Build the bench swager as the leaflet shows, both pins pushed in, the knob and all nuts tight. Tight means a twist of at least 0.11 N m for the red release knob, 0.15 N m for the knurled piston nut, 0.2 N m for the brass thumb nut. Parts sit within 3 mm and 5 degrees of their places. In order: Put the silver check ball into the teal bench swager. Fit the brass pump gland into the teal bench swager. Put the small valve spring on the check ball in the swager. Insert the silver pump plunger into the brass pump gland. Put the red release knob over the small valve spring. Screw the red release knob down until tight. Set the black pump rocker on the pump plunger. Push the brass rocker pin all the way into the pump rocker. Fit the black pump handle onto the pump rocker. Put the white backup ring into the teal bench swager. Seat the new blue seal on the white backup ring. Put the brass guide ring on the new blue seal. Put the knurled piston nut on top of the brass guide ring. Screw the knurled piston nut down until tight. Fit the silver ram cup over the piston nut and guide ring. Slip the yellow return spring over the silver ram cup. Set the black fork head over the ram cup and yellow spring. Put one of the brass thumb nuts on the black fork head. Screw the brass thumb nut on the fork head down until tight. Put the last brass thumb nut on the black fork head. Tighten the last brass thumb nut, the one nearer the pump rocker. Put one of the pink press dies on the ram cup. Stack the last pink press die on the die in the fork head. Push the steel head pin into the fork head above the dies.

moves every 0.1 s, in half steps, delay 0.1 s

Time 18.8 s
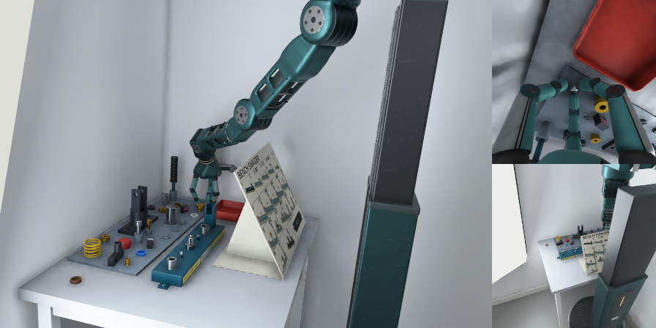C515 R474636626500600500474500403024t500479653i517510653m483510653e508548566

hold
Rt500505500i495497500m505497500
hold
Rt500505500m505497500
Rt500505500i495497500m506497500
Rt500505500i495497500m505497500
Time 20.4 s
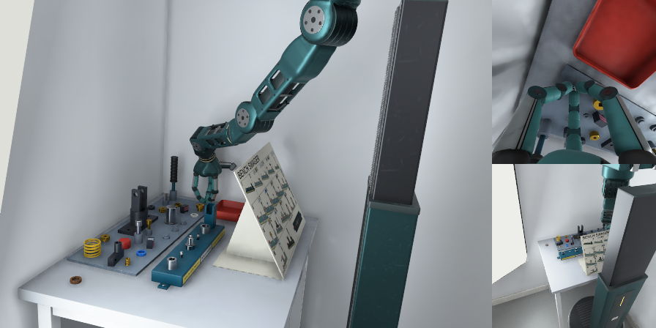C515 R474634626500600500474500403006t500488652i510506652m491505653e509550564

R500484500
hold
hold
hold
R496486489499498498500
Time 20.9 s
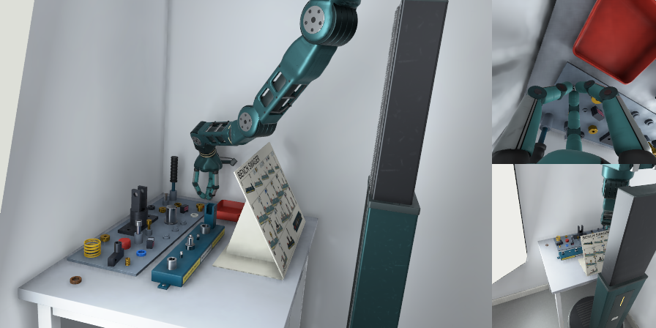C515 R474630626500600500474500403006t500488652i510506652m491505653e511552562

R492470475499496496500
R485464452498494492500
R477464430496492489500
R472464408495488485500
R470464394494486483500
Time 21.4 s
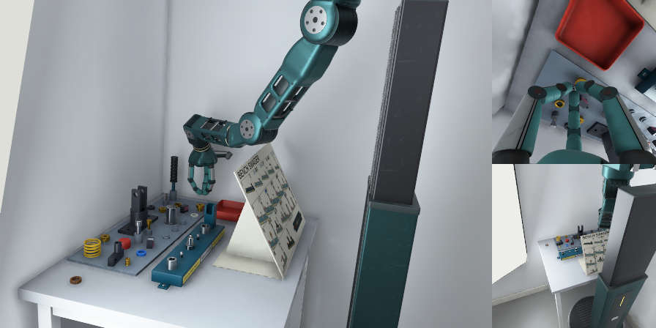C515 R471623615506600498479500402006t500488652i510506652m491505653e512555556

R467462387494486481500
R466462383492484482500
R468462382492484482500
R470464382493484484500
R469464380493482485500
